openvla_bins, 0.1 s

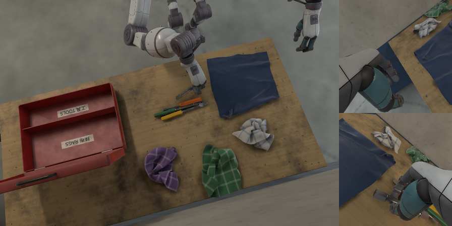R 131 -142 1258, 2 28 96, 43 86 -26, 13, tips 20 42 153, 30 74 155, 5 78 153. L 621 -336 1217, 5 37 93, -16 -91 37, 36, tips 21 -30 153, 30 -86 155, 6 -86 154. Base. Camera 2020, -4 -29 -96

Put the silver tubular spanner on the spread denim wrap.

141 124 127 128 128 132 0 128 128 128 128 128 128 128 128 128 128 128 128 128 128 128 78 128 128 128 128 128 128 128 128 128 128 128 128
